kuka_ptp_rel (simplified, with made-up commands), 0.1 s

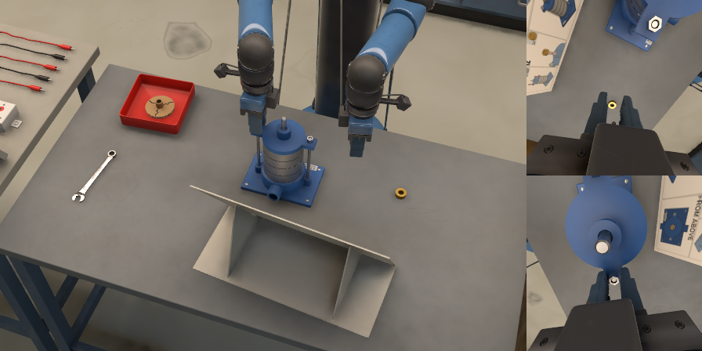R joints -20 15 86 0 -101 -72, 501 -64 186, 0 0 -100, 100 3 0, 20. L joints -6 11 92 0 -103 -70, 500 168 192, 0 0 -100, -97 -24 0, 22. Torso joints 845. Base. Camera 1539 324 1426, -57 -21 -79, -32 95 -1

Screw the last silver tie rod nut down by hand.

R: PTP_REL {A1 0.01, A2 0.08, A3 -0.13, A4 0.01, A5 0.04, A6 -0.10}
R: GRIP(2.9)
